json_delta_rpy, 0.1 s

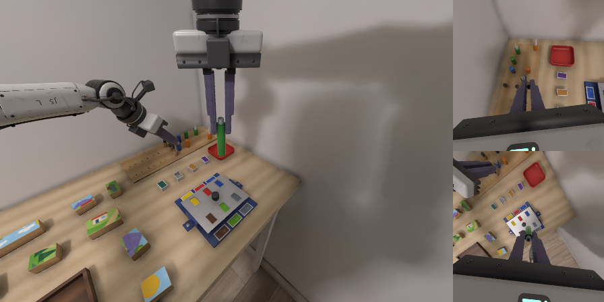R 459 -70 1094, 0 -1 -100, -18 -98 1, 18. L 686 71 928, 42 -39 -82, -68 -73 0, 10. Base. Head -12 38. Camera 155 -18 1270, 77 -16 -62, -21 -98 0

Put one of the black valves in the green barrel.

{"right": {"grip": 0.10}, "left": {"position": {"x": -12.8, "y": 10.0, "z": 11.9}, "grip": 0.00}}
